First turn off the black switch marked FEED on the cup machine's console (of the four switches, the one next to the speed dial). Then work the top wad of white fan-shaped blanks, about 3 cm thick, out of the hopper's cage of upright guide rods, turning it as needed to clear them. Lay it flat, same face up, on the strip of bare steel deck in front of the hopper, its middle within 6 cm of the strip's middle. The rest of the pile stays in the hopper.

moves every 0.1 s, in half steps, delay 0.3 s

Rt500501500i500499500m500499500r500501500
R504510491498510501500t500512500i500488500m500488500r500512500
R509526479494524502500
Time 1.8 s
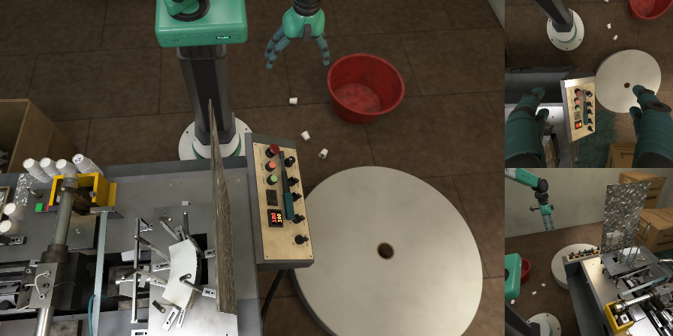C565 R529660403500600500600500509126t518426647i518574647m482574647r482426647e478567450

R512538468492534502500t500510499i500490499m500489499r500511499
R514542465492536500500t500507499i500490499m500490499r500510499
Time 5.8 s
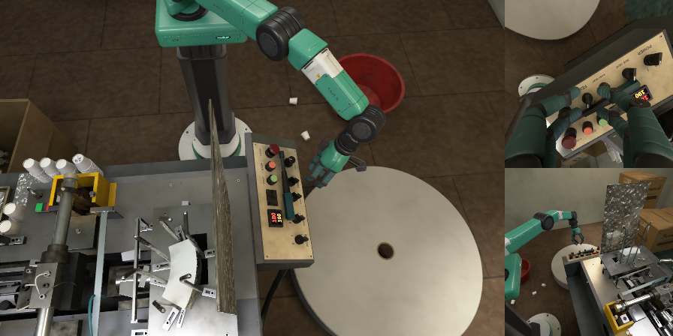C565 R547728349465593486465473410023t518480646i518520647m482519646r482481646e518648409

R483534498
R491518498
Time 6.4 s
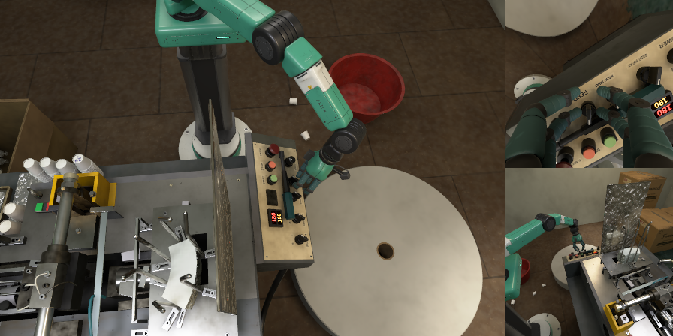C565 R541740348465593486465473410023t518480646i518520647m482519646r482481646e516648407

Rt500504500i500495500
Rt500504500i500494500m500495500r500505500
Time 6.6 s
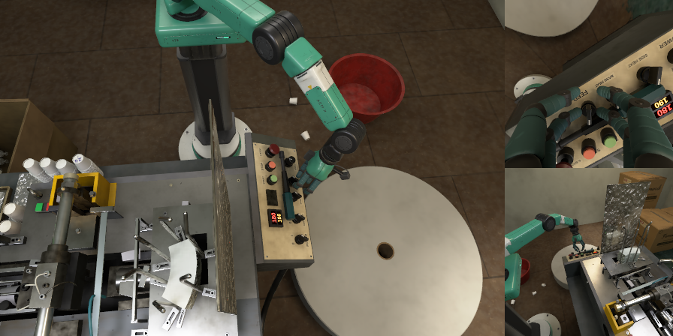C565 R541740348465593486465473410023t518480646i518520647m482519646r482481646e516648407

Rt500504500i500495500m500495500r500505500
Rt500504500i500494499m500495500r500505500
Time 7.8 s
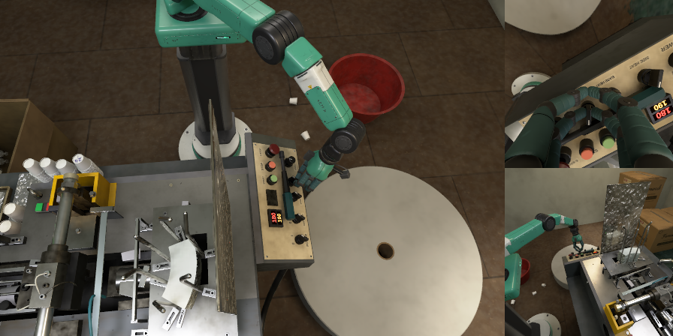C565 R541740349465593486472475407000t518493646i518505646m482509646r482490646e516648407

R503502510514464505500
R501502510512466505500
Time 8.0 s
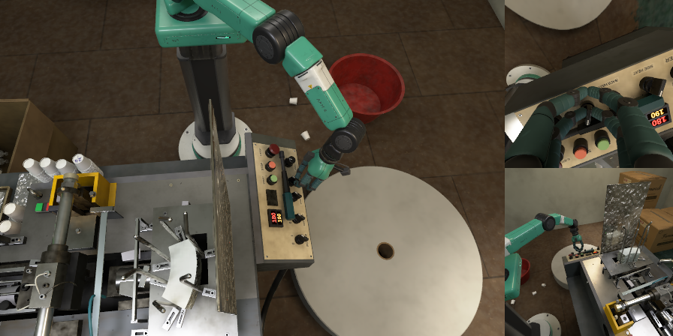C565 R541740349466593486484479403000t518492646i518505646m482510647r482489646e516648407

R501502512512464507500
R501502512514464507500
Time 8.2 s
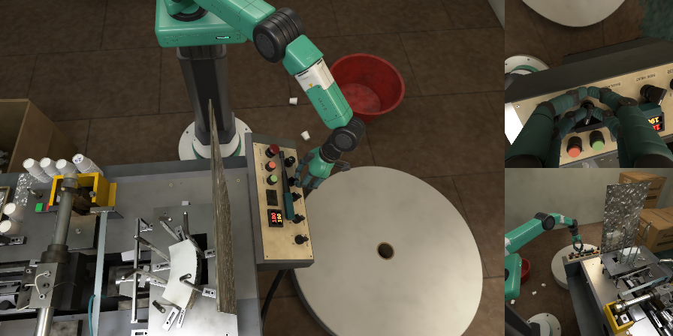C565 R541740350466593486497484401000t518492646i518505646m482511647r482490646e516647407

R501502510514464505500
R501502510514466505500
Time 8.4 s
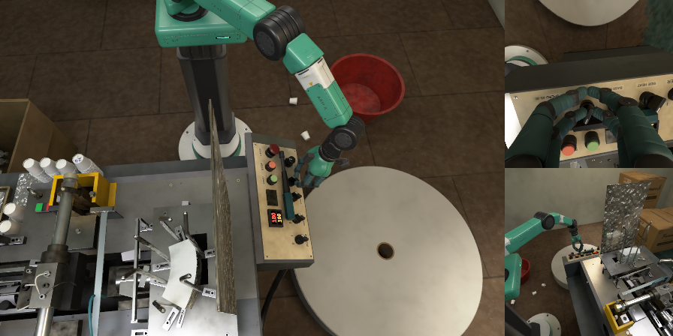C565 R541740351466593485510488401000t518492646i518505646m482511648r482490646e516645408

R501502512514466507500
R499502513514464507500
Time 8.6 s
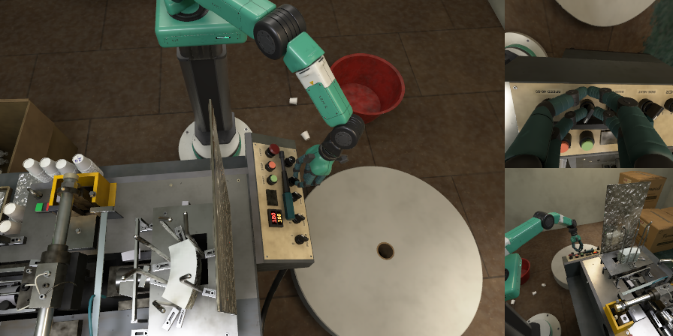C565 R540740352465593485523493403000t518492646i518505646m482512648r482490646e517645408

R497502511514464505500
R497500511514464505500r500504499
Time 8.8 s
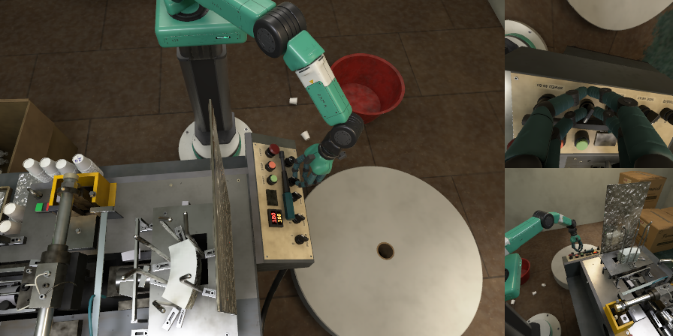C565 R540740353465593485535498406000t518492646i518505646m482512648r482489646e517644408

R496500509514468505500t500503499
R497500505509480504500
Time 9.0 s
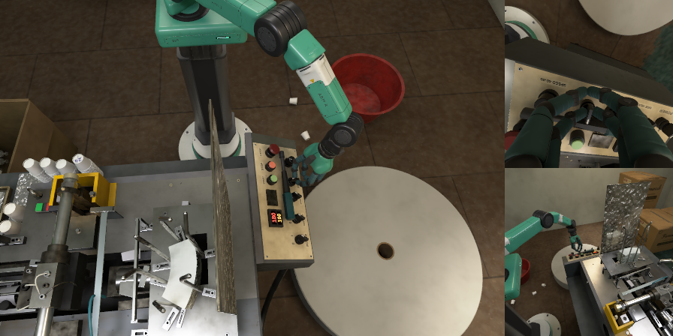C565 R540740354465593485547504412000t518492646i518505646m482511648r482490646e517643409

R499500502
hold
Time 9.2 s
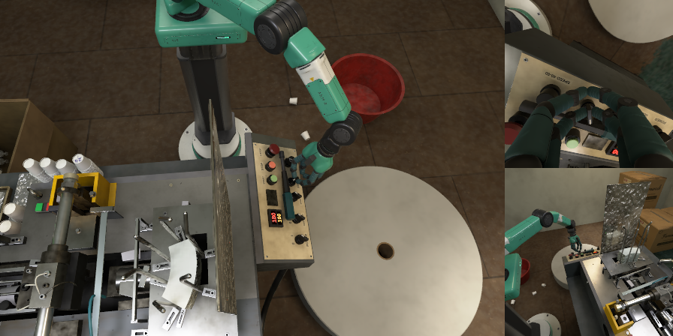C565 R540740354466593485556508417000t518492646i518505646m482510647r482490646e517641409

R501500502500500500500
hold
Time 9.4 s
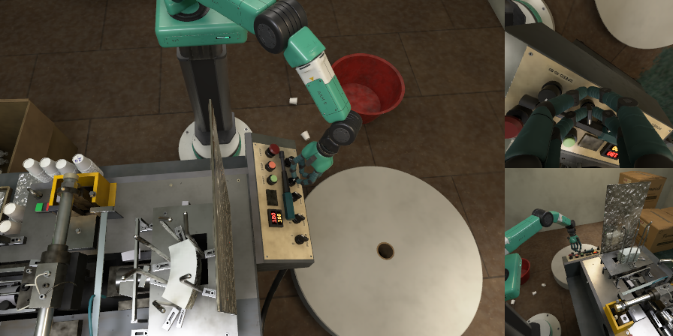C565 R540740355465593486563512423000t518492646i518505646m482511647r482490646e517641409

Rt500499500i500500499m500496498r500501499
Rt500494500i500508500m500502499r500496500
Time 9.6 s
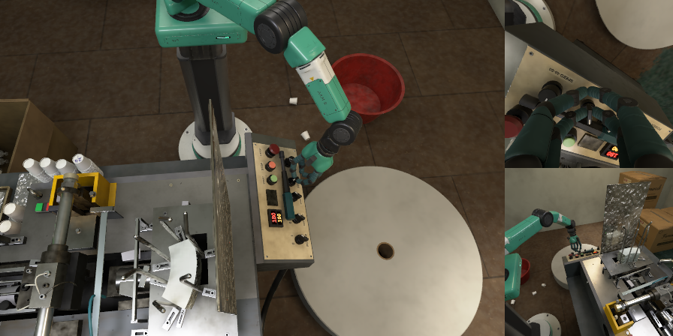C565 R540740355465593486563512423000t518492646i518505646m482511647r482490646e517641409

Rt500491500i500512500m500507499r500492500
Rt500492501i500512501m500507499r500492501
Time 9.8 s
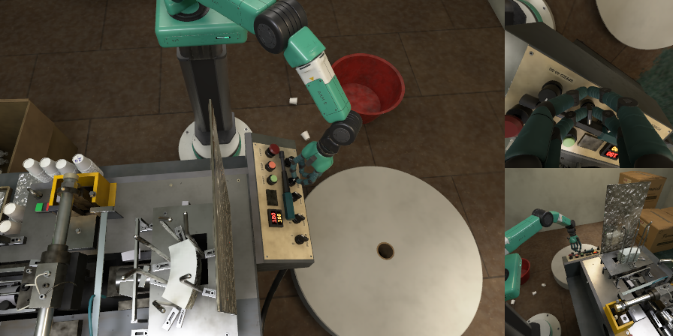C565 R540740355465593486563512424000t518492646i518505646m482511647r482490646e517641409

Rm500506500r500495501
Rm500503500
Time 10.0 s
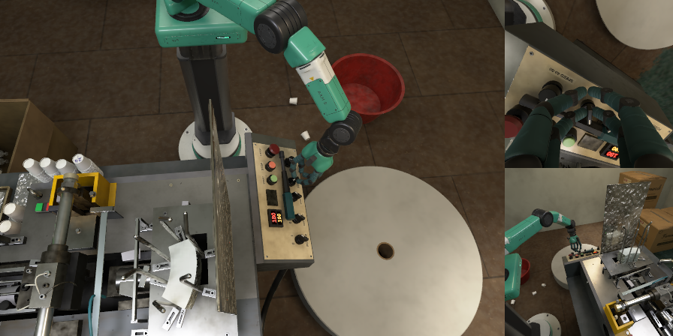C565 R540740355465593486563512423004t518489646i518508646m482512647r482488646e517641409

Rt500499500m500501500
R500498500t500497500i500503500m500503500r500497500
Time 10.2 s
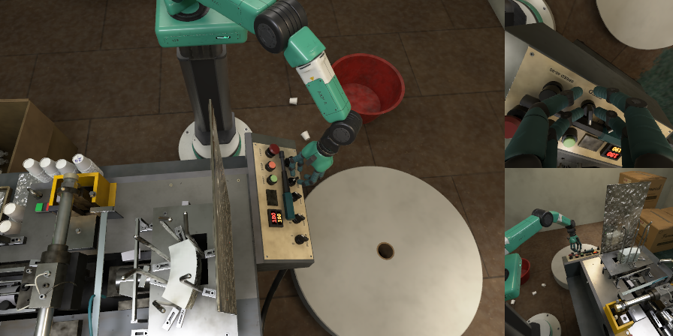C565 R540740355465593486563512423017t518483646i518516646m482517646r482483646e517641409

R504490499t500497500
R511478501t500496500i500504500m500504500r500495500
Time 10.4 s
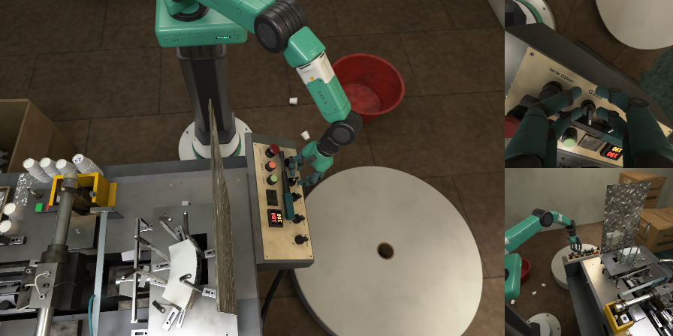C565 R540740355465593486563512423019t518482647i518518646m482518646r482482647e517641409

R519460501t500497500i500503500
R519448501499502498500t500495500i500505500m500505500r500495500
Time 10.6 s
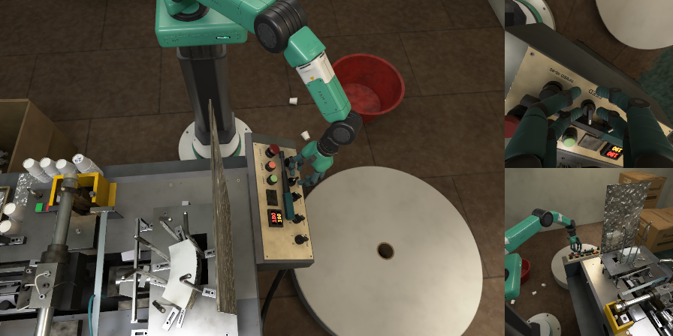C565 R540740355465593486563512423022t518481647i518519646m482520646r482481647e517641409

R490438494497512490500t500484500i500516500m500516500r500484500
R455436487495522481500t500476500i500524500m500524500r500476500
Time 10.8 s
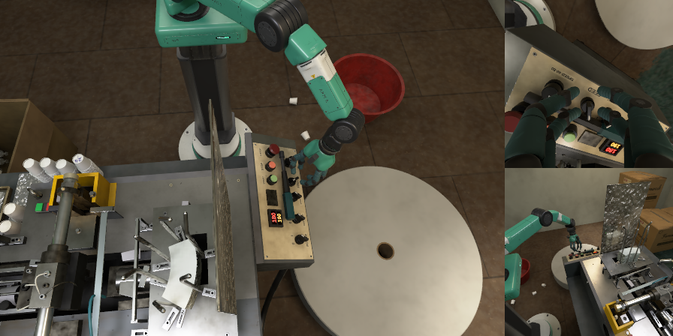C565 R541737355465593486563512423026t518479647i518521646m482522646r482479647e517640410

R438438483494528477500
R441444487493530475500
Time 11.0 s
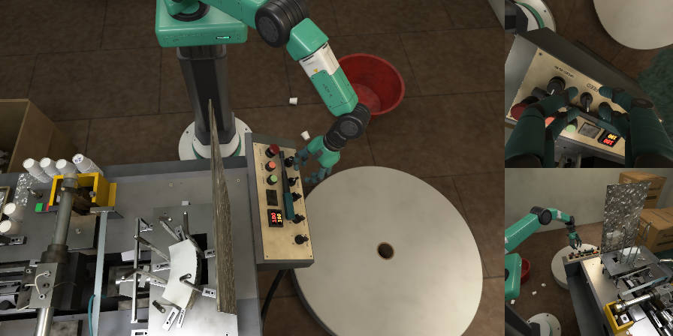C565 R543731355466593486562511422032t518475647i518524647m482524646r482476647e517637410

R447450489493530475500
R449452489491528475500
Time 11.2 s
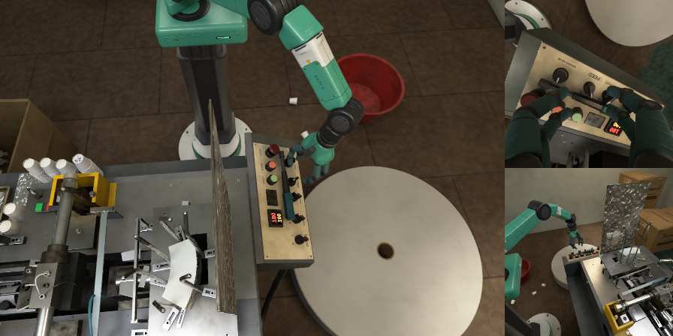C565 R537724354473595487555504417064t518459647i518539647m482539647r482461647e513627410

R451454488490528476500
R456456489490528476500
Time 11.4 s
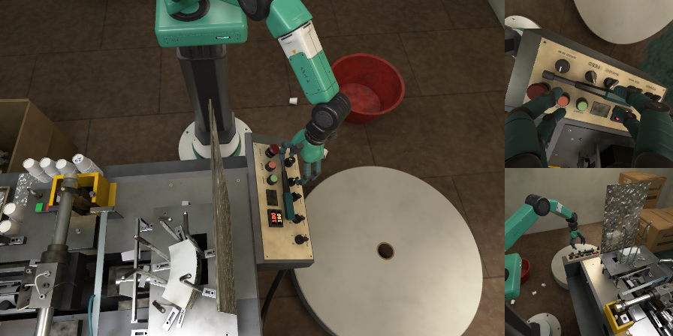C565 R532719352480597487546497411076t518453647i518546647m482546647r482454647e506617409

R456460491490528476500
R456460491490530476500
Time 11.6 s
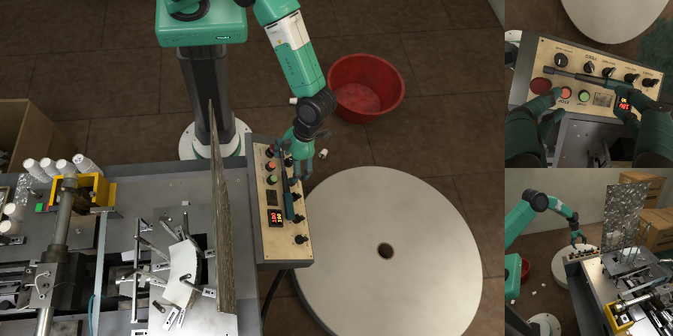C565 R526714351487598485536490407077t518453647i518546646m482547646r482453647e500609409

R456462491488530478500
R458462490488530478500
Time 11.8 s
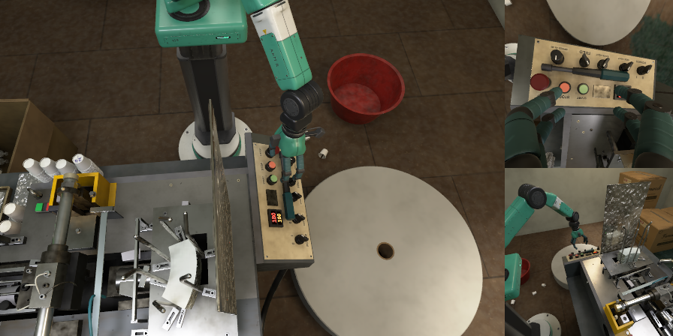C565 R522709350495598482525484405077t518453647i518546646m482547646r482453647e494602410

R458466490488528478500
R456470489488530478500
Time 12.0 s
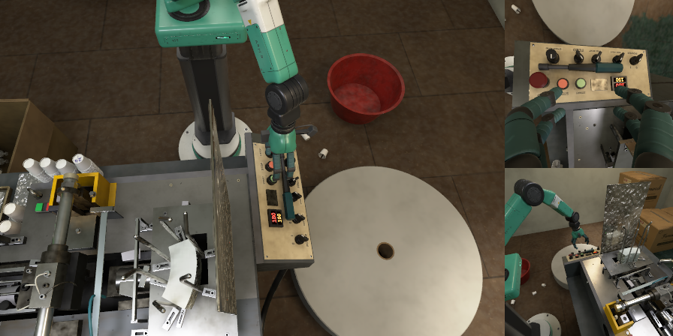C565 R517705349501598478513478403077t518453647i518546646m482547646r482453647e489596412

R454474489488530478500
R455476487486530479500
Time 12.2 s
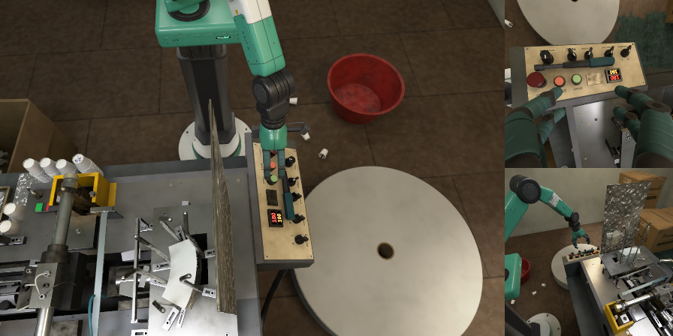C565 R513701348506596473500473404077t518453647i518546646m482547646r482453647e484592414

R455478487486530479500
R453480486487530481500
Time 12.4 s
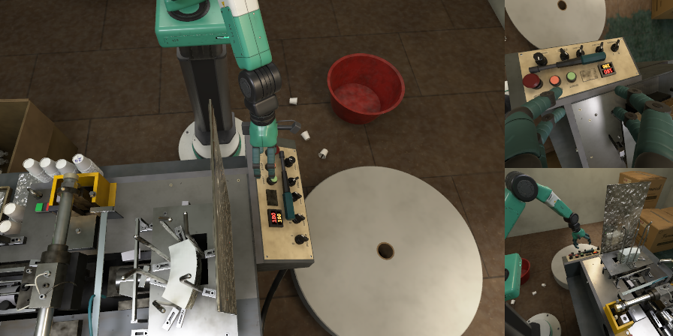C565 R509698347510594468488469406077t518453647i518546646m482547646r482453647e480588415

R451484486487530481500
R450486484487530481500
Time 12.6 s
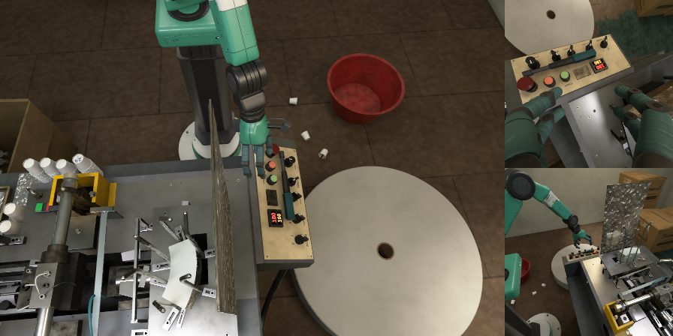C565 R504696345514591462475466409077t518453647i518546646m482547646r482453647e476585417

R450490484487532481500
R450490482487532481500
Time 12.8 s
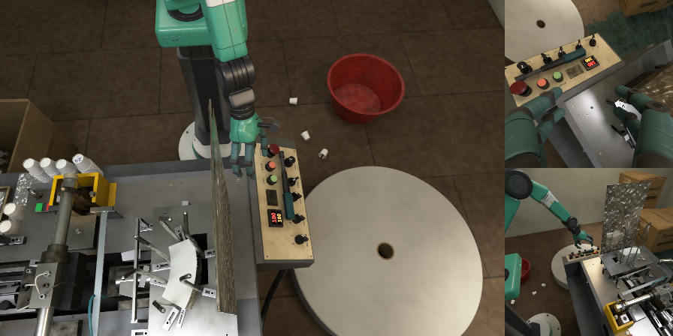C565 R499694343516588456463464414077t518453647i518546646m482547646r482453647e472582418

R448490483487530483500
R448490483485530483500
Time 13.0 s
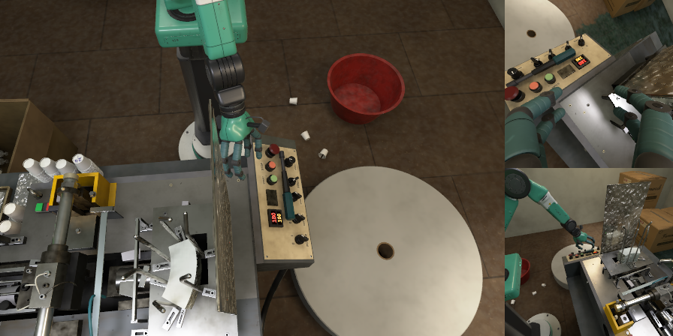C565 R494692342517585450451463421077t518453647i518546646m482547646r482453647e469581419

R448492483483532482500
R448492483483530482500
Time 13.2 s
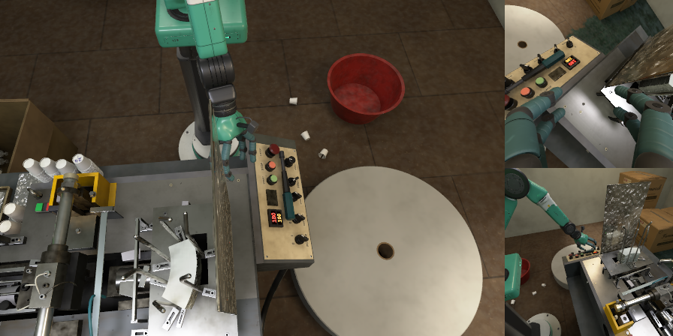C565 R489691340516581444440463429077t518453647i518546646m482547646r482453647e466580419

R448490485483530484500
R448490483481530484500
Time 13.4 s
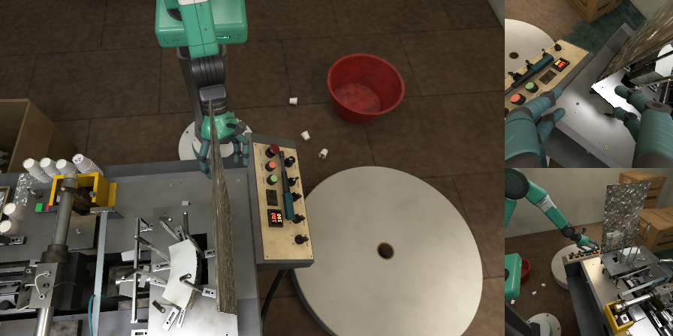C565 R483690338515577438430464438077t518453647i518546646m482547646r482453647e464580419

R450490482481530484500
R449492480479530485500
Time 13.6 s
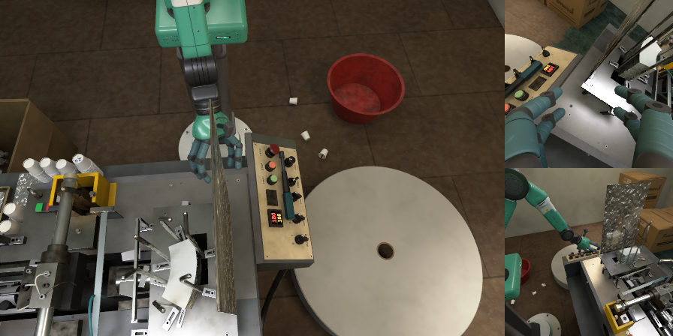C565 R478689336513572432421465449077t518453647i518546646m482547646r482453647e462580419

R453494477477528485500
R458494474477526485500
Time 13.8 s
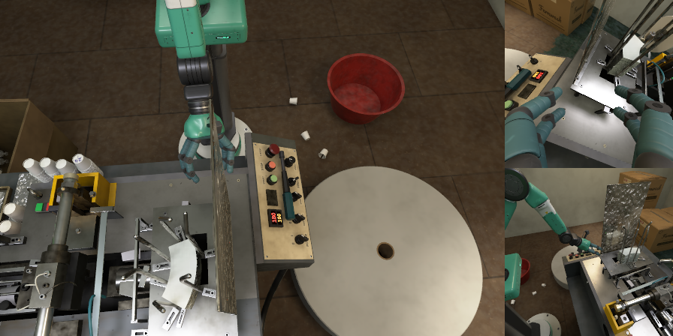C565 R472687334509566426414467460077t518453647i518546646m482547646r482453647e460580418

R467496467475526484500
R473498462473524484500
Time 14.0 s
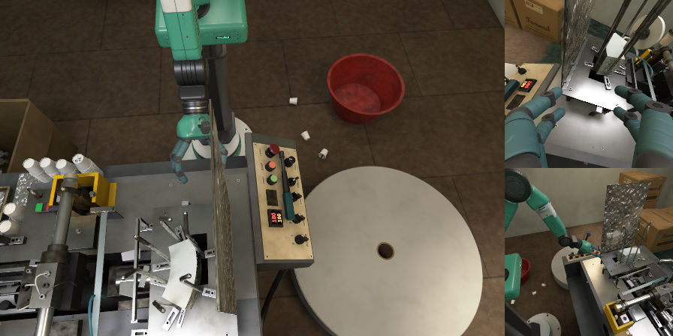C565 R467686332504560420409470472077t518453647i518546646m482547646r482453647e459581417

R480500456471522485500
R487502452469520485500
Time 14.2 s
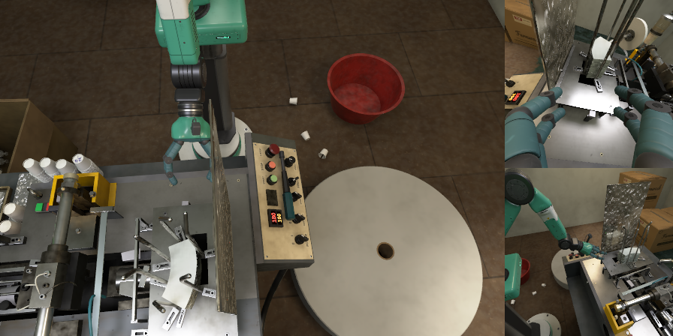C565 R462685329500553415405473483077t518453647i518546646m482547646r482453647e458583414

R497506449467518486500
R502506446465516486500
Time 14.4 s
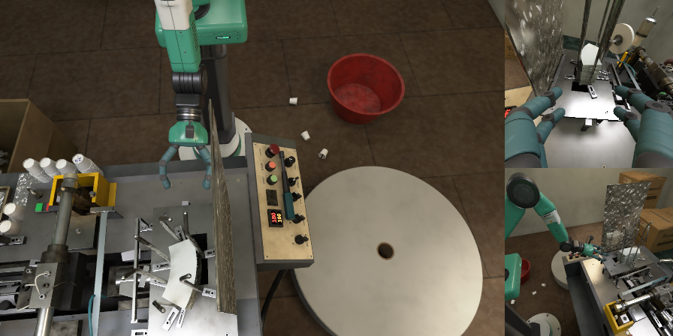C565 R459685324495545411403478494077t518453647i518546646m482547646r482453647e458586410

R506508443466514488500
R504506445464512489500
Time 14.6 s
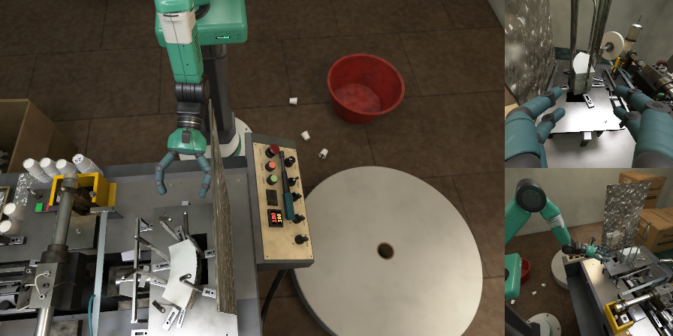C565 R458685319491535407402483503077t518453647i518546646m482547646r482453647e459591406

R505508449463510487500
R507506455466508488500
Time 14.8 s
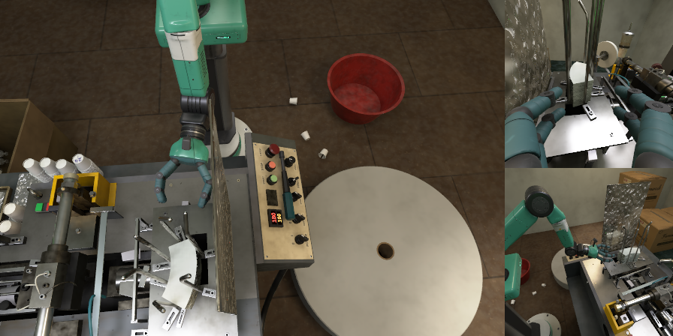C565 R458685313487524404401488510077t518453647i518546646m482547646r482453647e462598401

R505504472478506493500
hold
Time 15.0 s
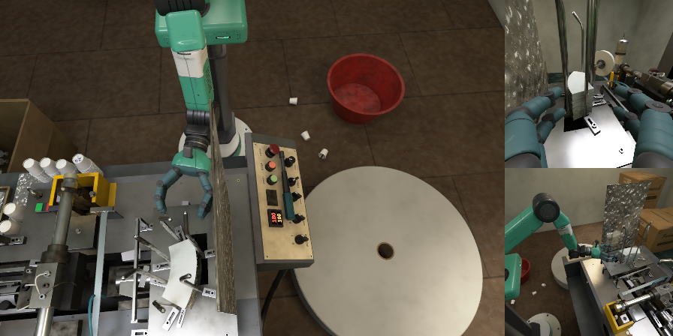C565 R459686307484512402401494516077t518453647i518546646m482547646r482453647e464605396

hold
R498500501
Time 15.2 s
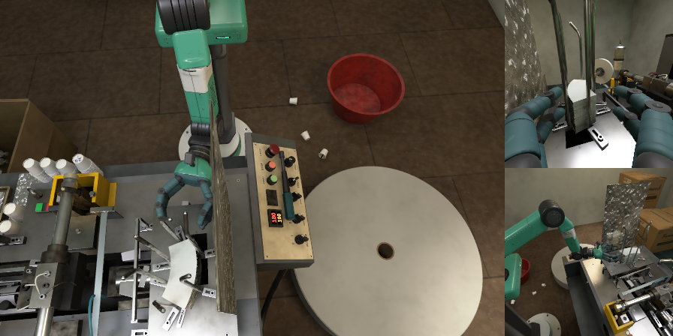C565 R459686303481501402402500519077t518453647i518546646m482547646r482453647e466613392

R501504496
R507512480
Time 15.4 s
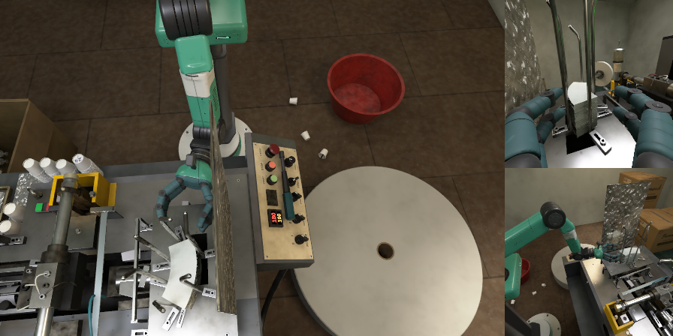C565 R459686302480500402402501520077t518453647i518546646m482547646r482453647e466616390

R511520462
R511524454
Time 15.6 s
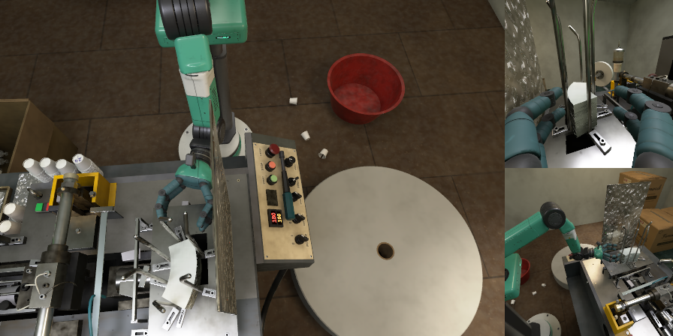C565 R459686302481500402402501519077t518453647i518546646m482547646r482453647e466616390

R507518457
R502510462
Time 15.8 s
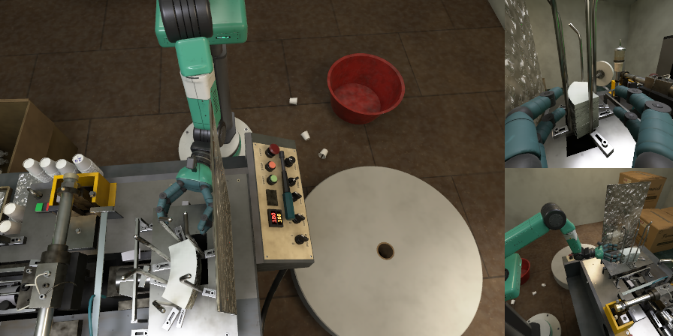C565 R460688300481500402402501519077t518453647i518546646m482547646r482453647e467617390

R497504464
R493502465
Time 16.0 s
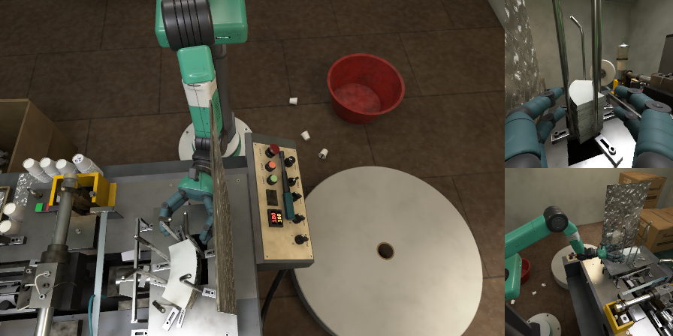C565 R461690295480500402402501520077t518453647i518546646m482547646r482453647e467621388

R494502469
R497502480
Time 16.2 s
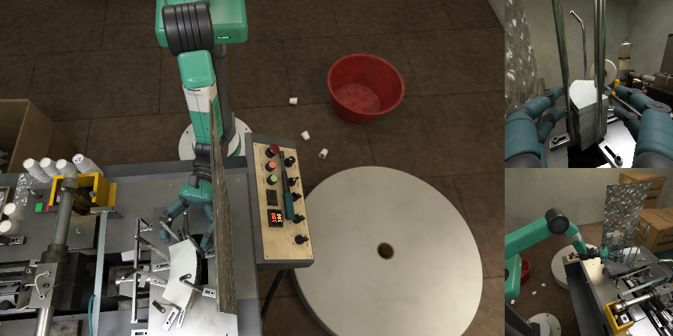C565 R461691291480500402402501520077t518453647i518546646m482547646r482453647e467624387

hold
hold
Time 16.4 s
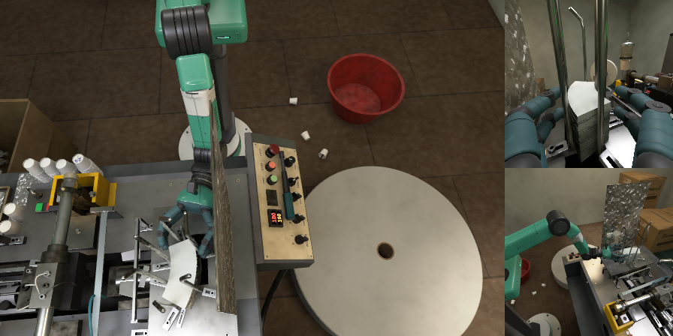C565 R460691287480500402402501520077t518453647i518546646m482547646r482453647e466626386

Rt500506500i500494500m500494500r500505500
Rt500512500i500488500m500488500r500511500
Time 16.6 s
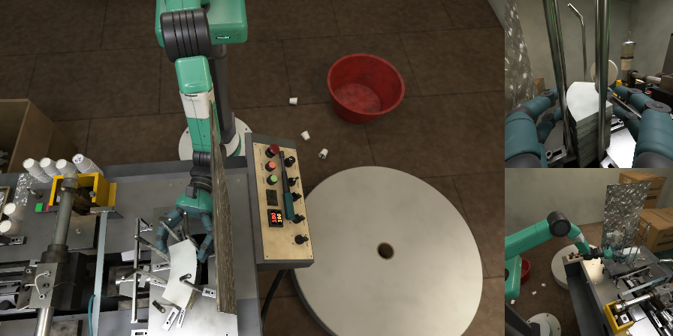C565 R460691285480500402402501520077t518453647i518546646m482547646r482453647e465627386

Ri500488500m500488500r500511500
Rt500499500i500488500m500488500r500512500
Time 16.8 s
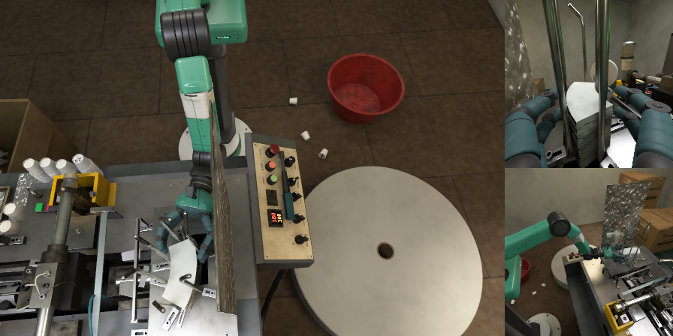C565 R460691285481500402402501519077t518453647i518546646m482547646r482453647e465627386

Rt500500499m500499500r500501499
Rt500507499i500494499m500492499r500509499
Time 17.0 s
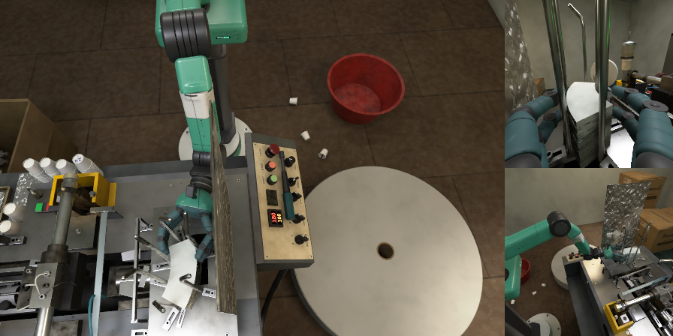C565 R460691285481500402402501519063t518460647i518539647m482540647r482459647e465627386

Rt500518497i500485496m500480496r500521496
Rt500525494i500474491m500468491r500533491
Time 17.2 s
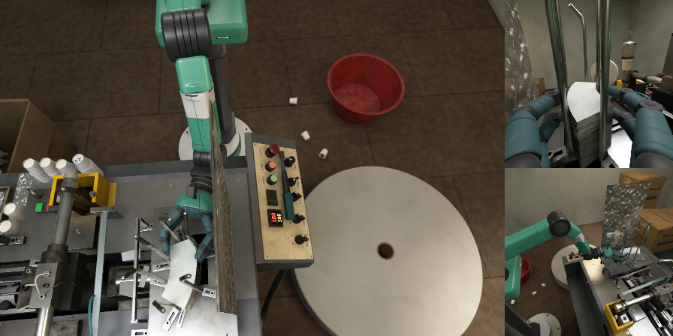C565 R460691285481500402402500519057t518459647i518533647m482538647r482461647e465627386

Rt500523494i500476491m500466489r500535489
R491500504t500519495i500486494m500465489r500534489
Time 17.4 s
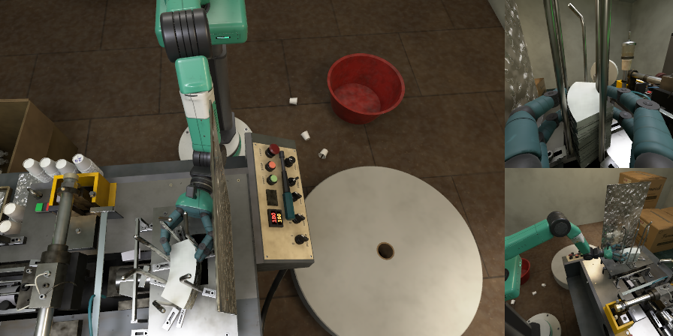C565 R460691285481500402402500519052t518461647i518529646m482537647r482461647e465627386

Rt500516496i500497500m500464489r500534490
Ri500500501m500464488
